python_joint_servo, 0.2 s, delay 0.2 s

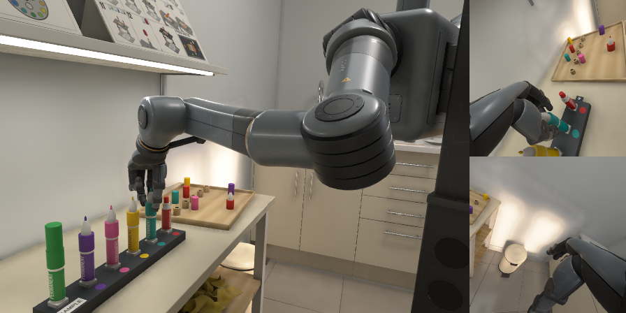R joints 48 146 -79 130 -48 22 159, 380 -424 282, 0 -1 -100, 100 -1 0, 96, tips 17 -13 122, 29 106 123, 6 107 125, -18 107 121. L joints -36 53 20 129 58 -57 -2, 394 437 118, -2 0 -100, -98 20 1, 29, tips 17 -24 124, 26 -69 125, 6 -69 125, -13 -41 64. Torso joints 686. Base. Camera -230 814 358, 69 -70 -18, -71 -71 4
right.servo_j([0.831, 2.556, -1.371, 2.267, -0.846, 0.377, 2.769])
right.gripper.move(0.096)
right.move_thumb(0.017, -0.013, 0.122)
right.move_index(0.029, 0.106, 0.123)
right.move_middle(0.006, 0.107, 0.125)
right.move_ring(-0.018, 0.107, 0.121)
left.servo_j([-0.624, 0.923, 0.341, 2.247, 1.020, -0.997, -0.027])
left.gripper.move(0.029)
left.move_thumb(0.017, -0.024, 0.124)
left.move_index(0.026, -0.069, 0.125)
left.move_middle(0.006, -0.069, 0.125)
left.move_ring(-0.013, -0.041, 0.064)
torso.move(0.686)
base.move(0.000, 0.000, 0.000)

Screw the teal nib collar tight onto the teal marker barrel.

right.servo_j([0.829, 2.555, -1.369, 2.267, -0.847, 0.376, 2.771])
left.servo_j([-0.468, 0.641, 0.101, 2.318, 0.165, -1.370, 0.888])
left.move_thumb(0.017, -0.023, 0.124)
left.move_index(0.025, -0.070, 0.125)
left.move_ring(-0.013, -0.040, 0.066)
